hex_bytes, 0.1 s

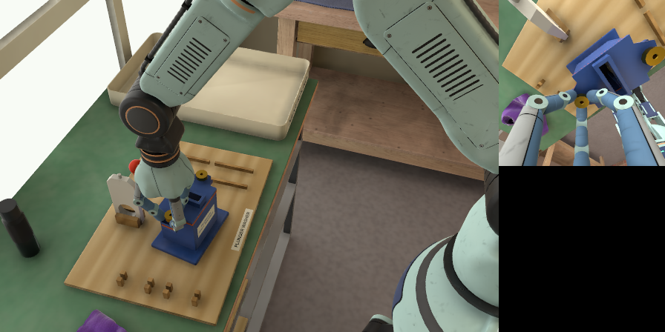R -131 691 543, 0 100 0, 100 0 -4, 18, tips 0 -18 146, 15 9 146, -14 8 145. Base. Camera 814, 1 72 69, 100 -1 0

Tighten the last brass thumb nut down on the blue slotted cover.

7FC7FD80080080069AF948007D280E82C81A8137D882B813800800800
